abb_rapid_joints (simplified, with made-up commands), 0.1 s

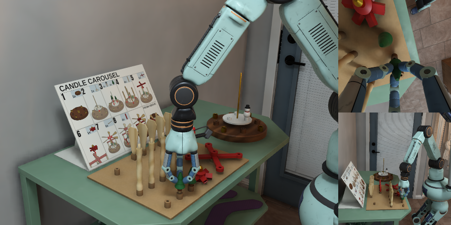R joints -34 25 117 -8 32 -89, 346 246 898, 0 1 -100, -64 77 0, 13, tips 0 -11 146, 14 8 146, -14 7 146. Torso joints 277. Base. Camera -200 1002 1436, 58 -74 -35, -79 -62 2
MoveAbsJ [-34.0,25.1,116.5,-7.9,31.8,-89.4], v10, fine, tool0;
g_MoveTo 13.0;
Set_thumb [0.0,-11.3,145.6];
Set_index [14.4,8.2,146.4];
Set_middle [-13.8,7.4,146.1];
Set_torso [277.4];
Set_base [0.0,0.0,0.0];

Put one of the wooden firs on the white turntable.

MoveAbsJ [-32.0,19.9,116.7,-6.2,36.4,-92.3], v300, fine, tool0;
g_MoveTo 0.1;
Set_thumb [0.0,-7.5,144.1];
Set_index [5.9,4.2,142.3];
Set_middle [-4.8,3.4,142.2];
